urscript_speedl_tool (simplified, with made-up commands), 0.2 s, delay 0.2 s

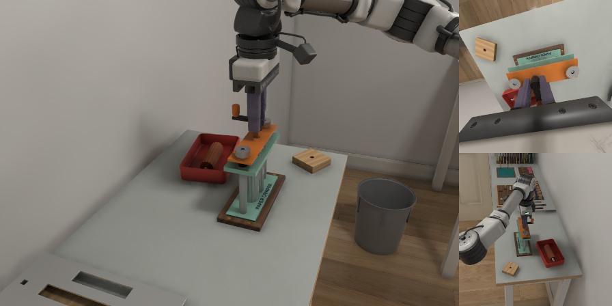R 42 292 629, 0 100 0, -36 0 -93, 18. Base. Camera 451, -1 49 87, 100 2 0

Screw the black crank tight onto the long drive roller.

speedl(in_tool([-0.001, -0.007, 0.004, 0.00, 0.00, -0.17]), a=5)
rq_move(255)
set_base([0.000, 0.000, 0.00])
